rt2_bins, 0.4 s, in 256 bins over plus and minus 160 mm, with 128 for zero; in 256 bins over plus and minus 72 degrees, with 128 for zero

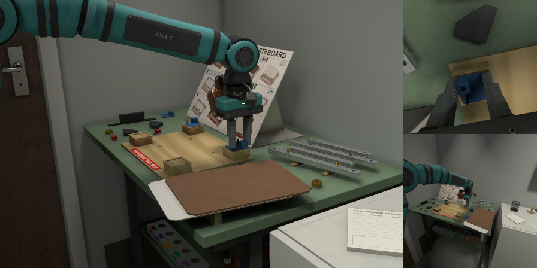R 762 -207 850, 0 0 -100, -100 10 0, 33. Base. Camera 58 -1116 1258, 52 80 -32, 83 -56 -5

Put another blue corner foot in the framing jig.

0 128 128 128 128 128 128 255 128 128 128
